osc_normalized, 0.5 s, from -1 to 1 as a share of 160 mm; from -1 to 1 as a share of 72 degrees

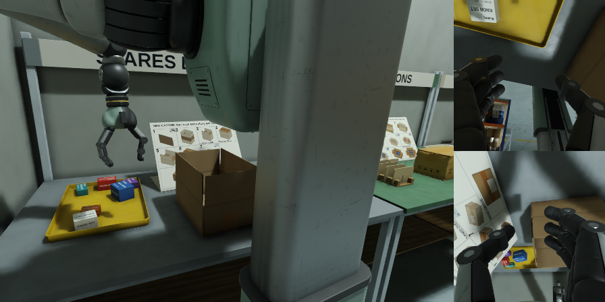R 472 -213 1095, 1 19 -98, -100 1 -1, 40, tips 0 -29 145, 23 28 147, 0 28 147, -23 28 147. L 368 253 1037, -15 -4 -99, 14 -99 2, 70, tips 0 45 145, 23 -43 147, 0 -43 147, -23 -43 146. Base. Camera -376 304 1247, 86 -44 -25, -45 -89 3

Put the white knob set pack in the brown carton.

[0.000, 0.000, 0.000, 0.000, 0.000, 0.000, 0.37, 0.000, 0.000, 0.000, 0.000, 0.000, 0.000, 0.000, 0.000, 0.000, 0.000, 0.000, 0.000, 0.150, 0.469, -0.430, 0.000, 0.000, 0.000, -0.11, 0.000, 0.000, 0.000, 0.000, 0.000, 0.000, 0.000, 0.000, 0.000, 0.000, 0.000, 0.000, 0.000, 0.000, 0.000]
